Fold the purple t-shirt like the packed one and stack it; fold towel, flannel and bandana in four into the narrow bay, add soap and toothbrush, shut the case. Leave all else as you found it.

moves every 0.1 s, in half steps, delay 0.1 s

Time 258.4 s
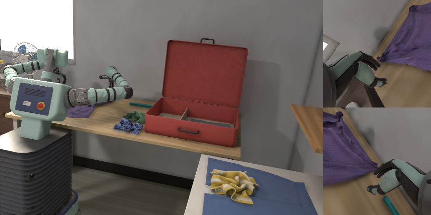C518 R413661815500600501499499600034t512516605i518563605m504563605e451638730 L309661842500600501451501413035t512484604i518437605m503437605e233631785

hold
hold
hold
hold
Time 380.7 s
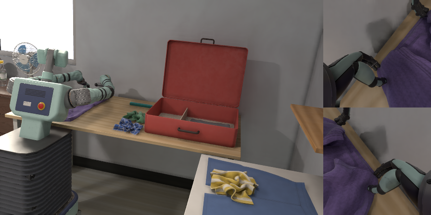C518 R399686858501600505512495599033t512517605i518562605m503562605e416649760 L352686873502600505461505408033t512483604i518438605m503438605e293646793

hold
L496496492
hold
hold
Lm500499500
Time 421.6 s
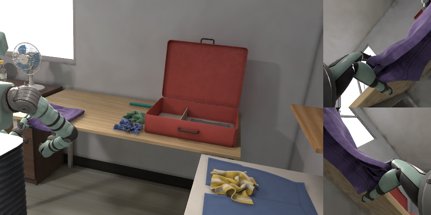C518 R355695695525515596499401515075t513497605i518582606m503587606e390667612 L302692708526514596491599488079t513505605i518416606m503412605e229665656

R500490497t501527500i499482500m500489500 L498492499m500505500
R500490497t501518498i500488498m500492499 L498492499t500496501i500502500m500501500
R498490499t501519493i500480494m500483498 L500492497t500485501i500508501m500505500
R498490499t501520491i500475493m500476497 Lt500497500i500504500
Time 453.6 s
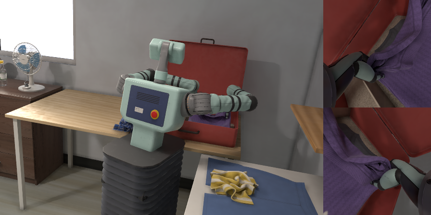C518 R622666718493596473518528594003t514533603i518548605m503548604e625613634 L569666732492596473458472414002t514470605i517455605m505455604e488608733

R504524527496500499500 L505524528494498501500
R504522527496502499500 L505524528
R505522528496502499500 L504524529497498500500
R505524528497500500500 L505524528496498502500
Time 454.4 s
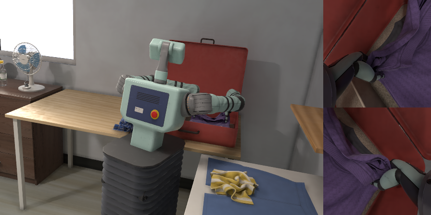C518 R625677730491594466518535592003t514533603i518548605m503548604e614620651 L572677744491594466460465415002t514470605i517455605m505455604e492617730

hold
R498496499
hold
hold
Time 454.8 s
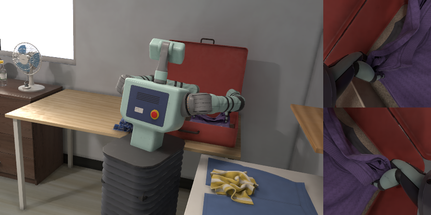C518 R625677730491594467518534592003t514533603i518548605m503548604e614620651 L572677744491594467460466415002t514470605i517455605m505455604e492617730

hold
hold
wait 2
R499502502504500498500 L500502503504500498500
R497508503507500498500 L501508506508500496500
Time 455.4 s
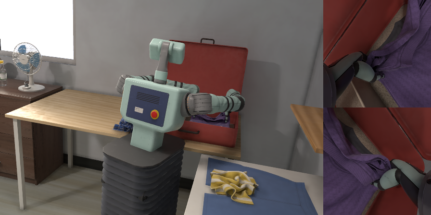C518 R625677730491594467518534592003t514533603i518548605m503548604e614620651 L572677744491594467460466415002t514470605i517455605m505455604e492617730

R500510503510500498500 L501510506508500496500
R500508503510500498500m500492497 L500508503508500496500
R499504502 L499506502
Ri499481491 L499502502
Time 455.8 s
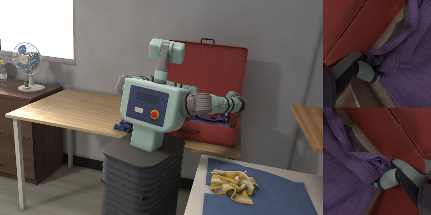C518 R626679731493596473519528594004t514533603i518549605m503549604e615621649 L573679745493596472459472413003t514470605i517454605m506455605e492618730

Rt503526487m501491496
Ri499480491
hold
Rt503526487i501481491 Lt503471486
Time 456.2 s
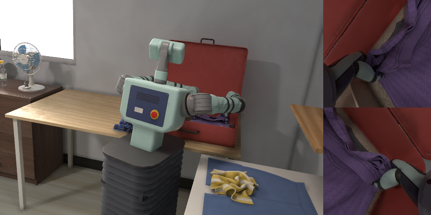C518 R626680731493596473519528594003t513533603i515549605m503548605e615622649 L573680745493596473459473413003t514470605i518454605m506454605e492618730

R497500503504500498500t501519492i498486494m501494497 L499498502504500498500t501478491i499513494m499506497
R499500504507500498500t499505498i498496498m501499499 L499498504507500498500t500492497i500503498m499500499
R499500504507500498500t499496501i500502500m500502500 L499500507508498499500t499502500i500495500m499495500
R499500504508502496500t499495501i500502500m500503500 L501498506508498499500m498497500
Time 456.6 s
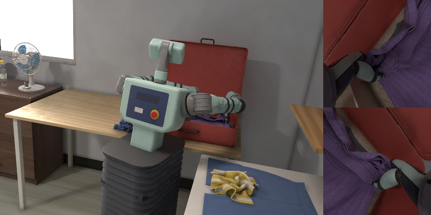C518 R626680732494597475519526595005t514532604i517549606m503549605e615622648 L573680746494597475459475412004t514470604i517454605m505453605e491618730

R501500506510502498500t499492501i500504500m500505500 L501496506507500498500t499506500i500493500m498494500
R499498504508500499500 L499496504507502498500t499504500
R497496503507498498500t499492500i500506499m500505500 L499496504508500499500t499507500i500493500m500494500
R497496503508500496500t499495500i500503499m500502500 L499496504510500498500t499505500i500498500m500498500
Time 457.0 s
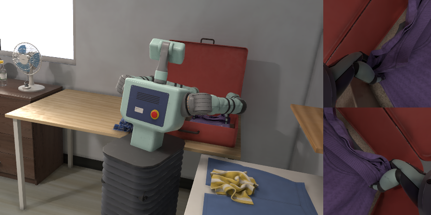C518 R627680734495598481520520596017t513524605i517554606m503554605e616623647 L573680748495598481459480411016t513475605i518446605m503447605e491618730

R499496504508500496500t500493499i500505500m500504500 L499498504508500496500t500508499i500496500m500495500
R499496504507500498500i500503500 L499498504507500498500t500502500i500498500m500497500
R500498503508500499500t500493499i500505500m500505500 L499496504507500498500t500504500i500495500m500494500
R500498503508500499500t500494499m500504500 L499496504507500498500t500501500m500497500
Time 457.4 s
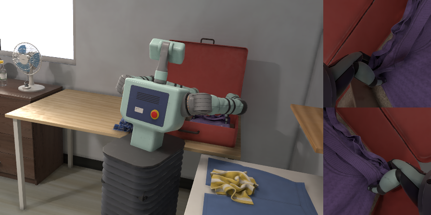C518 R627680735497599486520514597029t512517604i518559605m503558605e617623646 L574680749496599487459486410027t512482604i518442605m503442605e491618730

R500496503507500498500t500493500i500505500m500505500 L499496504507500498500t500504500i500494500m500494500
R499496504507500498500t500494500i500504500m500505500 L499496504507500498500t500502500i500498500m500498500
R499498504507500498500t500493500i500505500m500505500 L498498506507500498500t500506500i500495500m500494500
R499496504508500496500 L498496506508500499500i500496500
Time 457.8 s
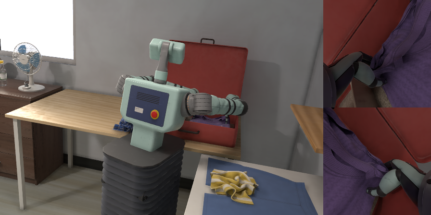C518 R627680737498600492520508598041t513510604i518564605m503564605e618624644 L574680751498600492458492409036t512485604i518436605m503436605e491618731

R499488507511500496500t500497500m500502500 L499488507510500498500
R500480510513500497500t500500501 L502480510514500496500t500502500
R500476510513500497500t500506501i500497500m500498500 L501478511514500496500
R500476510514500496500t501513500i500493500m500496499 L501476511514500496500t501500500
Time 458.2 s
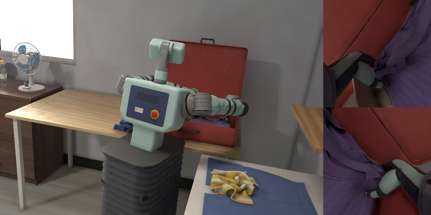C518 R628678739500600499520500598049t513505604i518567605m503567605e619624643 L575678753500600500458500409044t512489604i518433605m503432605e491617731

R501478511514500496500t501519498i500489499m500494499 L501476511514500496500t500499500
R501474508513500497500t501516498i500490499m500494499 L501476508513500497500
R499464504510500498500t500508499m500494500e504484501 L499466504507500498500
R497454500t500501500m500495500 L499452502504500498500
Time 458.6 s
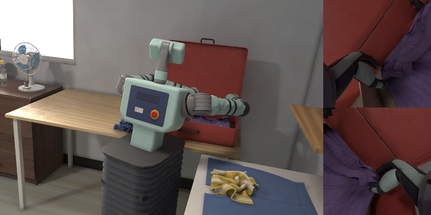C518 R629674742503600509520490597025t514522603i518557604m503562604e620624642 L575674756502599510459510410044t513489604i518433605m503432605e491615731

R498446499503500500500t499498501 L497446500
R496448499503500500500t499491501i500508501m500504500 L496448499503500500500
R497448500504500498500t499487501i500513501m500510501 L498450499503500500500e503472500
R498452499 L498454499503500500500
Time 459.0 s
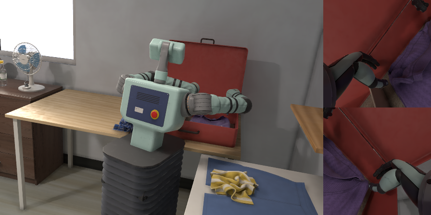C518 R629664743503599513520487597023t513522604i518556604m503558604e622618640 L576663757503599512459513410044t513489604i518433605m503432605e490610732

R497470497 L498470499
hold
Rm500501500
hold
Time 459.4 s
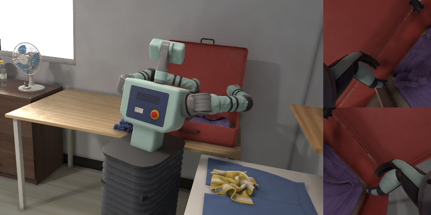C518 R629658743504599514520486597044t512511604i518567605m503567605e622615640 L576657757503599513459514410044t513489604i518433605m503432605e489606732

hold
R487500484500496500500t500504500i500496500m500497500 L501500480500506500500i500501500m500501500
R479504469498492499500t501507500 L505504463502510501500t500493500i500504500m500503500
R477504465500490497500t500502500i500498500m500498500 L507506457502512501500t500498500i500502500
R477504465500490500500t500504500i500496500m500495500 L510506456500514500500t500495500i500505500m500505500
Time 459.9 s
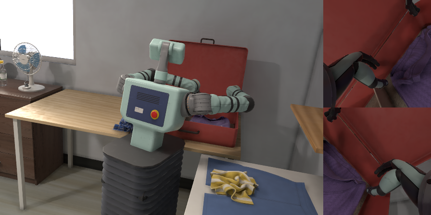C518 R627658740504599513517486598039t513513604i518565605m503565605e624616637 L577658753503599514455514412042t513488604i518434605m503433605e490606732

R476506467500490500500t500504500i500496500m500495500 L509506458499514502500t500496500i500505500m500505500
R474506468498490499500t500507500i500493500m500493500 L508506460500514503500t500493500i500507500m500507500
R476506467498490499500t500509500i500493500m500495500 L509506458502514501500t500490500
R475504464498490499500t500505500i500494500m500493500 L507506457500514500500t500494500i500507500m500507500
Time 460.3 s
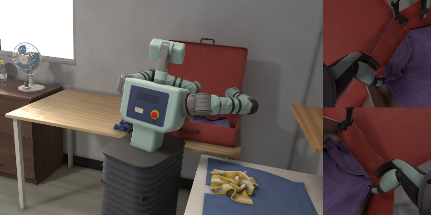C518 R622660733504599514510486599029t513518604i518560605m503560605e627616630 L579660744503599514446514417030t513482605i518440605m503439605e491607731

R474504466498490499500t500508500i500496500 L507504457499512502500t500496500
R476506470500490500500t500503500i500496500m500494500 L508506460500512503500t500497500i500505500m500506500
R485518477499494502500t500503500i500496500m500495500 L502518473t500496500i500505500m500506500
R492530488t500503500i500496500 L497530485t500495500i500504500
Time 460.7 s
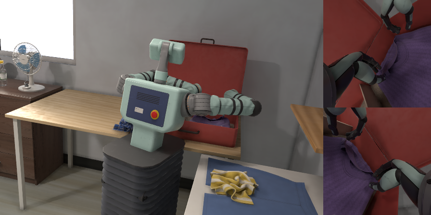C518 R617662725504599514502486599015t513526604i517554605m503553606e629616624 L582662735504599514438513423017t513475605i518447605m503446606e493609730

R495532493t500506498i500497499m500498499 L495534493t500493498i500505499m500503499
R495534493t501515495i500491497m500495498 L497534495t501486495i500510497m501505498e503518497
R495534491t500501500i500499500m500499500 L496534492t500499500i500501500m501500500
R495534491t500506498i500496499m500497499 L495532491500502500500t500503502i500498501m500499501
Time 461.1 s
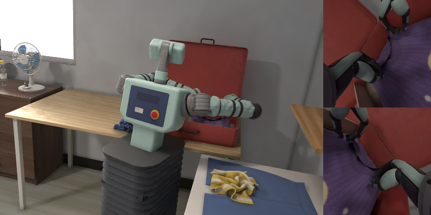C518 R616670723503599513501487599003t513533603i518548604m503549605e629620622 L581670732503599514437513423002t513467603i518453604m503452605e494613729

R496532492t501510496i499493497m500496498 L494532492i500496501
R497530495t500495502i500502501m500502501 L495532496t500503501
R500518510501500498500 L501520508501500498500
R504506524 L504504524
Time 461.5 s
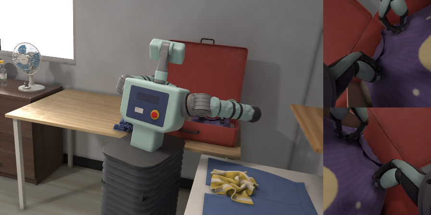C518 R616678722503599513501487599000t513537602i517546604m503545604e629624621 L581678731503599514436513424006t513470605i518451605m503451606e495618729

R504498529504500498500 L504498529503500500500
R504496529t499497501i500502501 L506498531504500498500
R506496531504500498500 L506498531
R506498531i501502501 L506496531504500498500
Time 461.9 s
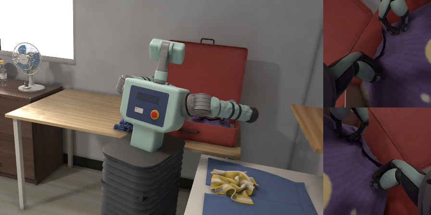C518 R617679728504599515501485599007t513529605i517549605m503549606e627626626 L583679737504599516436515424007t513471605i518451605m503451606e495619729

R506498531504500498500 L506496531
R506498531t500501499 L504498529504500498500e507498495
R507498529504500498500t500502499 L504498532
R507498529t500502499 L504498532t499500499m500500499
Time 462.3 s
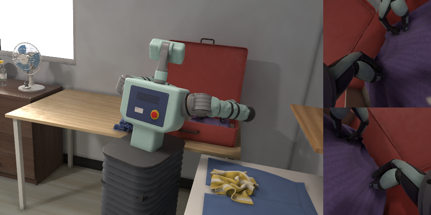C518 R619679735504598517501483598010t512527605i518550606m503549606e624627632 L584679744505598518436517425007t513471605i518451605m503451606e495619728

R504498529504500498500t500502499i499499499 L504498529504500498500
R504498529 L506496531
R506498531504500498500 L507498529504500498500
R506496531 L507498529t500498500i500501500
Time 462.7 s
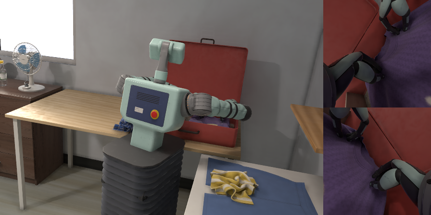C518 R621679742505598519501481598008t513529604i518549605m503549606e621628638 L586679751505598520437519425007t512471604i518451605m503451605e496619727

R506496531504500498500m500499499 L506498531503500500500t501492498i500504499m500502500
R506498531t501504499i500498499m500498499 L504498529504500498500t502487496i499508497m500503499
R504498529504502498500t501508498i500495499m500496499 L504498529504500498500m500504499
R504494527t501511497i500494498m500496499 L505494528t501494498i500504499m500502499
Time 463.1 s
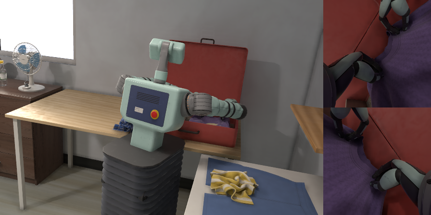C518 R623679749505598522500478598006t513530604i517548605m503548605e616629644 L588679758506597522437521425000t513465603i517455604m503453604e498620726

R501476514t501509497i500495498m500497499 L503476515t500499500i500502500
R499458502498500499500t500504498i500498499 L497458503t500501501i500501500m500498501
R495448496t501500500i500499500e506470505 L494448495498500499500t500502501i500500499
R495446493497500500500t500493503i500504502m500505502 L495448493497500500500t500506502i500496501m500496502e499470504
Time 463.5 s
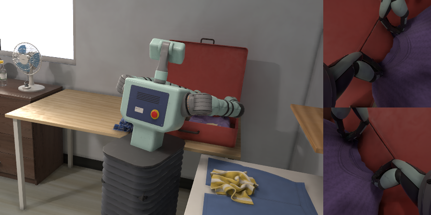C518 R624675753506597522501478598000t513537602i518545604m503544604e615627648 L589675762506597523437521426000t513464603i517455604m503455603e499618726

R495448493 L497448495496500502500e503470503
R497460495497500500500m500504501 L498458496e503480500
R497478497 L497480497
hold
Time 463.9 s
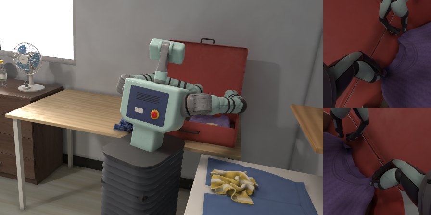C518 R624665752506598520501480598006t513530605i518548605m503549605e617621647 L589665761506598521437519425006t513469604i517452605m503451605e498612727

hold
R495494496 L495494496
R497478487499502502500t500496500i500504500m500504500 L490478490497498500500t500504500i500496500m500496500
R497462479496504502500t500498500i500502500m500502500 L486462483496496499500t500503500i500497500m500498500
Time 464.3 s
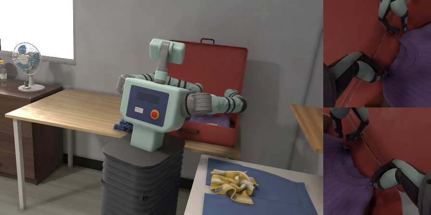C518 R624664752506598520501480598006t513530605i518549606m503549605e617620647 L589664761505598520437519425006t513470604i517451605m503451605e497612728

R495454475496504502500t500493500i500507500m500506500 L483454480496494499500t500507500i500493500m500494500
R495452475496504502500t500498500i500502500m500501500 L481454482496494502500t500502500i500498500m500498500
R496454476496504502500t500494500i500506500m500506500 L483456480496494502500t500507500i500494500m500494500
R498456477496504502500t500499500i500501500m500501500 L483456480494494501500t500502500i500498500m500498500
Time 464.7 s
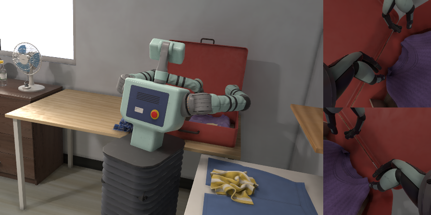C518 R623656747505598517504483598016t513525605i518554606m503554605e620615643 L586656757505598518440517422017t512475605i517446605m503446605e494606729

R498456477495504503500t500493500i500506500m500507500 L483454480494494501500t500507500i500493500m500493500
R496454473495504503500t500492500i500507500m500507500 L481454479494494501500t500507500i500493500m500493500
R491458454496504502500m500507500 L474460460494494501500e487468503
R488462433494504501500 L466464441494494501500
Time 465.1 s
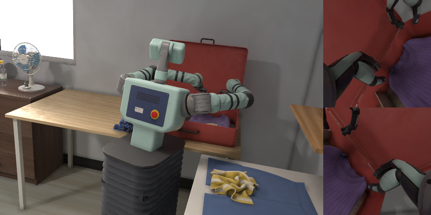C518 R623647742504599514507486599027t513519605i518559606m503560605e623610639 L582647753504599514443514419029t512481605i517440605m503440605e492601730

R487464424493504502500 L464464431493494502500
R487464424 L464464431495494503500
R489464426495502503500 L462466433495492503500
R488466427493502502500 L462466433493492502500
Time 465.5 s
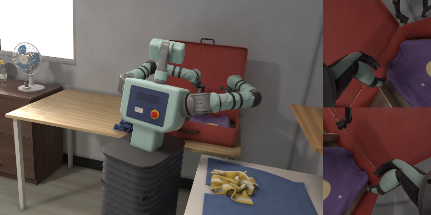C518 R621639727503599511510489599035t513515605i518563606m503563605e628603626 L575639739503599511447511416035t512484605i517437605m503437605e487592731

R488466427493502502500 L462464433493494502500
R488464427493504502500e505466444 L464464431493494502500
R487462424493504502500 L464466431493494502500
R487464424493502502500 L462464433493494502500
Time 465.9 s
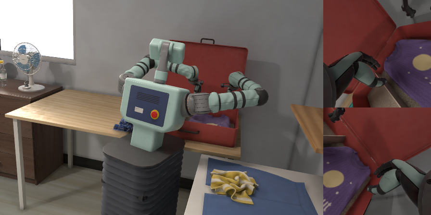C518 R619632711502600507513493599035t513515605i518563606m503563605e631597612 L567632724502600507451507413035t512485605i517437605m503437605e485582729

R488466427493502502500 L462466433495492503500
R488464427493502502500 L462466433495492503500
R488464427495504503500 L464466431493494502500
R486466432495504503500 L466466435494494501500
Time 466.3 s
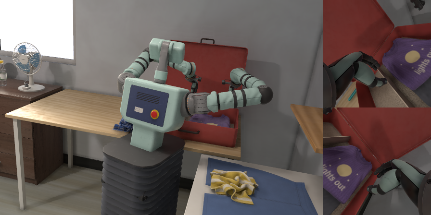C518 R617625694502600503515497599035t513515605i518563606m503563605e630591598 L559625709501600503456503410035t512485605i517437605m503437605e484571724

R492478457 L478478461496496502500
R496490486
hold
hold
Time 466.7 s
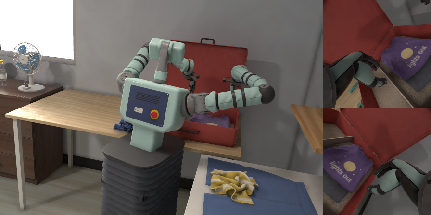C518 R615621684500600501517499599035t513515605i518563606m503563605e628588590 L555621700500600500458500409035t512485605i517437605m503437605e483564720

hold
hold
R495494496 L495494493
R495494496
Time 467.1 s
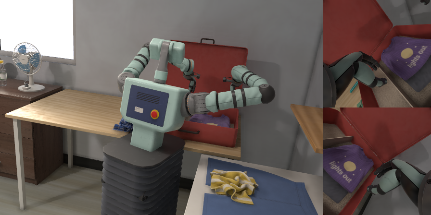C518 R616621685500600500517500599035t513515605i518563606m503563605e628588590 L555621700500600500458500409035t512485605i517437605m503437605e484564720

hold
hold
R496528502 L504528501501500498500
R493558505503502500500i500501500 L510556500504500498500
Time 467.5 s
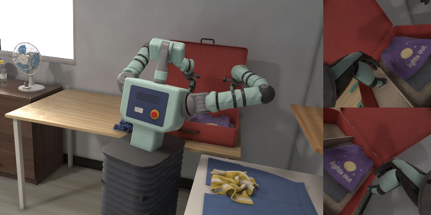C518 R615621684500600500517500599035t513515605i518563606m503563605e628588590 L555621700500600500458500409035t512485605i517437605m503437605e484564719

R494566508503504500500 L514568501
R495564506504504498500 L514566501504500498500e533550514
R493566505504504498500 L513566503e534550510
R491566505504504498500 L513566503504500498500e529546509
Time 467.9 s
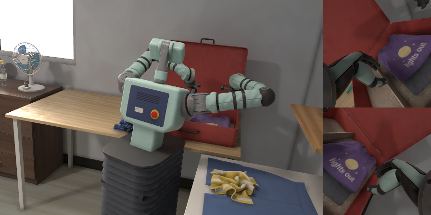C518 R615635686501600502519498598036t513515605i518564606m503563605e629592590 L559635701500600503458503409035t512485605i517437605m503437605e490572721

R491566505504504498500 L513566503504500498500
R492566506503504500500 L512566502504500498500
R494564508503504500500 L514566501
R493566505504502498500m500501500e505526519 L514566501503500497500t500501500i500499500m500499500
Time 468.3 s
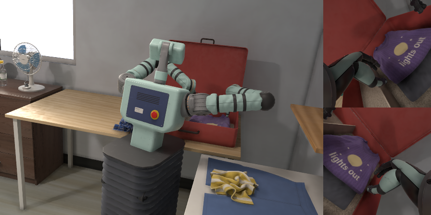C518 R614651687501600505522495597036t513515605i518564606m503563605e631598592 L562650702501600506459505409035t512485605i517437605m503437605e498581722

R493566505504502498500e505532519 L513566503505500497500
R493562505504504498500 L510562503
R495552503 L506552502
R496536502 L502536501
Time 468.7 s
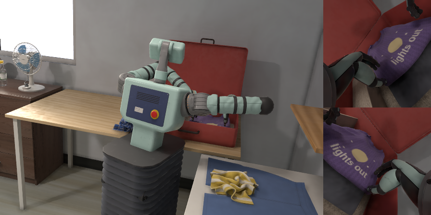C518 R613666689502600507525492597036t513515605i518564606m503564605e632605596 L566666702502600508459508409037t512485605i517436605m503436605e503592721

R497530500 L497530500
R497528500 L496528499
R498530499 L497530500
R497530500 L499530502
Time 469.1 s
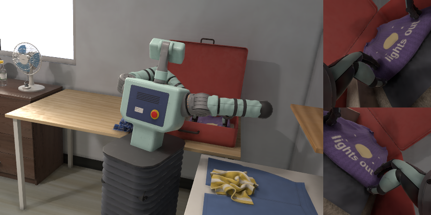C518 R613674689502600507525492597036t513515605i518564606m503564605e632610597 L566674703502600508459508409037t512485605i517436605m503436605e505598721

R497530500 L497530500
R498526499 L497528500
R497516500 L497516500
Ri500501500
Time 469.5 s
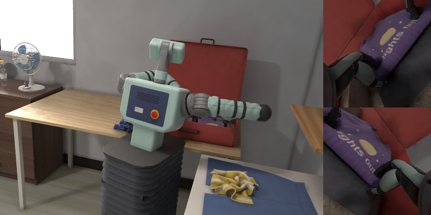C518 R613681690503600508525492597036t513515605i518563605m503564605e632614598 L566681703502600508459509409037t512485605i517436605m503436605e506603721

R498506499499500502500
R500506500
hold
L498504499i501500500
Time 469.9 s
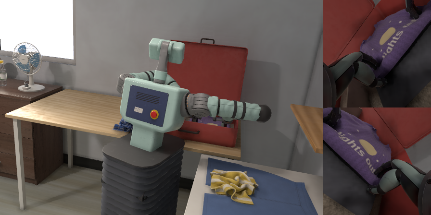C518 R613681690502600509525491596036t513515605i518563605m503564605e632615598 L566681703503600509459509409037t512485605i517436605m503436605e506604721

R498506499t500502499 Lt501498500i500502500m500503500
Rt500506499i500497500m500499500 L497504497t501494499i500503500m500501500
R500506497t500504500m500497501 Lt500499500i500500501m500500501
R498508496t500506499i500496500m500499500 L498504496t500497500i500504500m500504500
Rt501516496i500489498m500495499 L497504495t501491499i500507499m500503500
